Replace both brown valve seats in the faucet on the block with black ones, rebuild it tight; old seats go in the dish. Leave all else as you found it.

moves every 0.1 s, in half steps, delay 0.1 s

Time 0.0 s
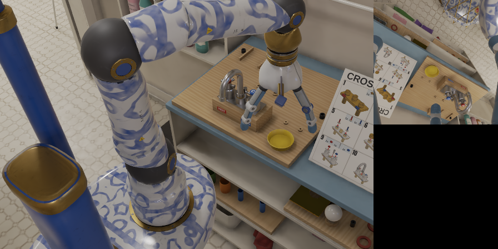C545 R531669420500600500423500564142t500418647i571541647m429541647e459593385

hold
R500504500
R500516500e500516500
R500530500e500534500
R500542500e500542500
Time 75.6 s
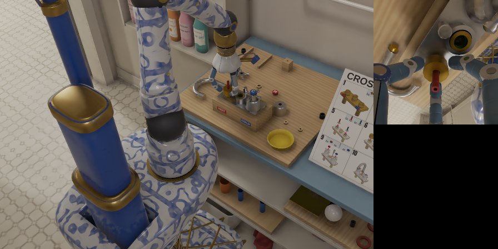C545 R509736526500600500439500421035t500475647i523513646m478513647e463622483

R500500500500476500500t500500499i496498500m502499500
R500500500500454500500t500508497i491495496m510495496
R500500500500426500500t500519491i477487487m524487486
R500500500500404500500t500529484i467479475m535481474
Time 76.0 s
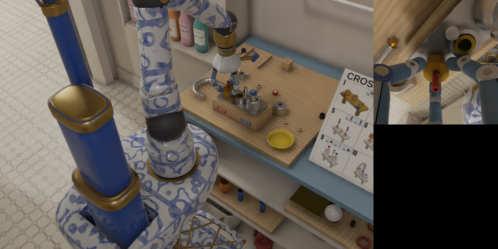C545 R509737526500600500462500408031t500477646i519513646m479510647e465622482

R499498499499394499500t500527485i472477478m535484476
R499498499499394499500t500528483i472475476m537483473
R500498500499394501500m538483473
R500496500499392501500
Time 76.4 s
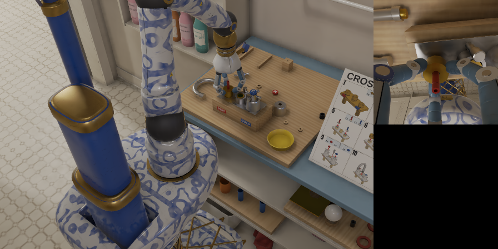C545 R509737526501600500539500408028t500479646i517513645m480511646e467621480

R500496500500392500500t500528484i470476475
R500498500500394500500
R500498500499394499500
R501496501499394499500
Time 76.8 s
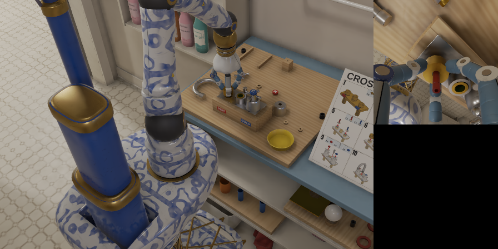C545 R509737526500600500594500466028t500479645i518513645m480511646e469621479

R503498500500394500500i471475475
R503498500500396500500
R500498500499394499500
R500498500499394499500
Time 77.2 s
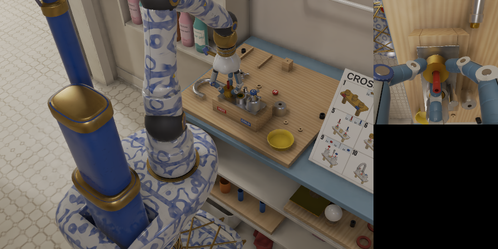C545 R509737525500600500589500545028t500478646i519512646m481512646e470621478

R500498500500394500500
R499498501500394500500i469476475m534480474
R499498501499394499500
R499498501499394499500
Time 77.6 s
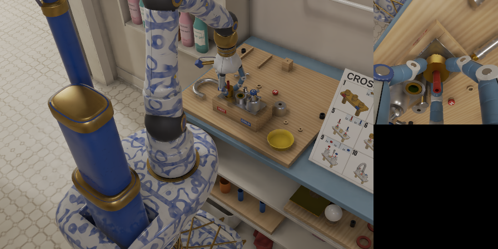C545 R510737525500600500528500596028t500479646i519511646m482512646e471621477

R499498501500394500500
R499498501500394500500
R499498501501394499500
R499498499501394499500m533479474
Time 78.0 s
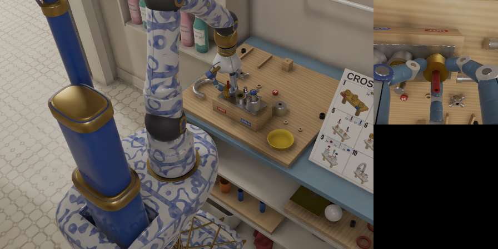C545 R510737526500600500450500587028t500478646i520511646m482512646e473621476

R499498499499394499500
R499498499499408499500e496500501
R499498499500448500500
hold
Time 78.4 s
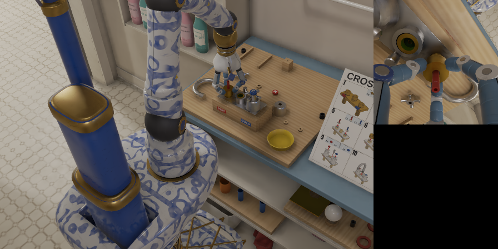C545 R509737526500600500405500533028t500478646i520511646m482512646e472621476

hold
Rt500524488i472481481m527482481
Rt500511495i487490493m513491493
Rt500499500i500500501m501500500
R500498500i501500500m499501500
Rt500499500i501501500m499501500
